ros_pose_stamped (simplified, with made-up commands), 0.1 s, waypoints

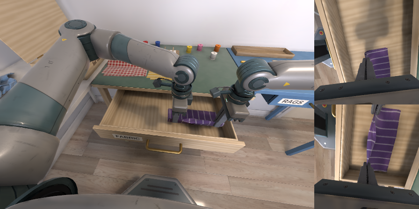R 431 -224 746, 0 0 -100, 100 0 0, 2. L 431 -38 746, 0 0 -100, 100 0 0, 3. Base. Camera 132 8 1193, 64 8 -76, 12 -99 0
right_pose: {position: {x: 0.4307, y: -0.2240, z: 0.7460}, orientation: {x: 0.707, y: 0.707, z: 0.003, w: 0.001}}
right_gripper: {position: 0.0023}
left_pose: {position: {x: 0.4314, y: -0.0379, z: 0.7457}, orientation: {x: 0.706, y: 0.708, z: -0.002, w: 0.001}}
left_gripper: {position: 0.0028}
base: {forward: 0.0000, left: 0.0000, turn_left: 0.000}

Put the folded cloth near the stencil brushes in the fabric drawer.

right_pose: {position: {x: 0.4110, y: -0.2243, z: 0.7301}, orientation: {x: 0.707, y: 0.707, z: -0.003, w: 0.000}}
right_gripper: {position: 0.0000}
left_pose: {position: {x: 0.4110, y: -0.0372, z: 0.7295}, orientation: {x: 0.707, y: 0.707, z: 0.000, w: 0.001}}
left_gripper: {position: 0.0004}
base: {forward: -0.0004, left: -0.0001, turn_left: 0.000}
